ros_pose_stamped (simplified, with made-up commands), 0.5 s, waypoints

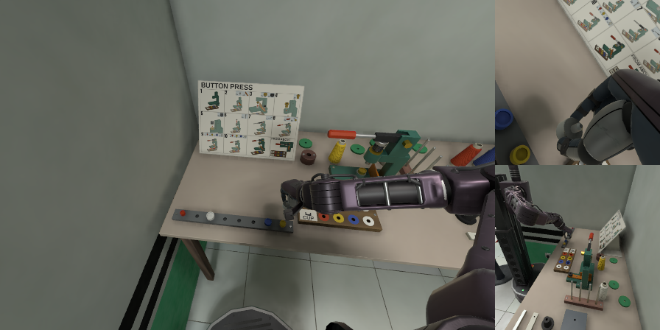R 417 -171 85, 0 1 -100, 98 20 0, 12, tips 13 22 104, 13 54 105, 6 38 53, -8 35 48, -18 34 43. Base. Camera 129 -14 600, 66 -9 -75, -14 -99 0
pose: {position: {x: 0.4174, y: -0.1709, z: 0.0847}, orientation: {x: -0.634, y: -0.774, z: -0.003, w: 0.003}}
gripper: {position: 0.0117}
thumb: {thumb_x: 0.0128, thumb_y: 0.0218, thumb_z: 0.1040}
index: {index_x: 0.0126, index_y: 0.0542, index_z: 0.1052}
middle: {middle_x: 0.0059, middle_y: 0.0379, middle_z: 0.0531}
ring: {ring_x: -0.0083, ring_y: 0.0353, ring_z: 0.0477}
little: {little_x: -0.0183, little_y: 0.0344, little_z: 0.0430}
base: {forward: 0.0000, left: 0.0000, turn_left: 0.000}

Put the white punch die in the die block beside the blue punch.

pose: {position: {x: 0.4043, y: -0.3146, z: 0.0864}, orientation: {x: -0.829, y: -0.559, z: -0.002, w: 0.003}}
gripper: {position: 0.0000}
thumb: {thumb_x: 0.0135, thumb_y: 0.0311, thumb_z: 0.1017}
index: {index_x: 0.0138, index_y: 0.0453, index_z: 0.1028}
middle: {middle_x: 0.0059, middle_y: 0.0380, middle_z: 0.0531}
ring: {ring_x: -0.0083, ring_y: 0.0355, ring_z: 0.0476}
little: {little_x: -0.0179, little_y: 0.0341, little_z: 0.0432}
